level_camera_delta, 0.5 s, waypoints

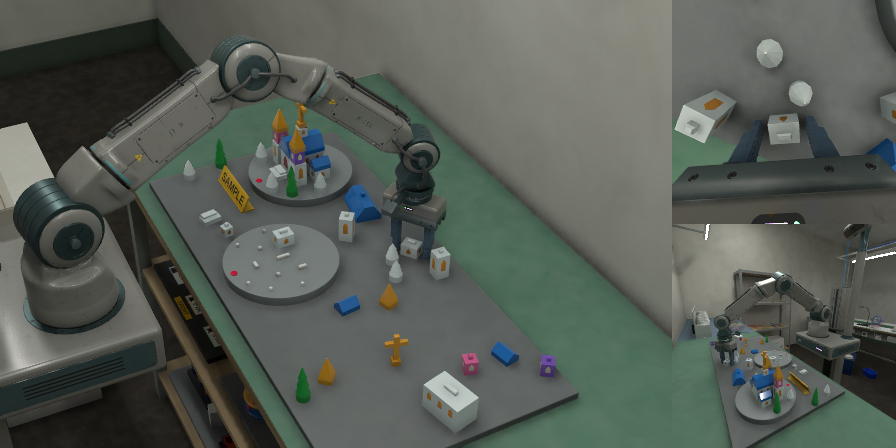R 142 1201 1498, 0 100 0, -88 0 48, 52. Base. Camera 2052, 0 61 79, 100 0 0

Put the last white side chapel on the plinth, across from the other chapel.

R501498501500500500448 B500500500
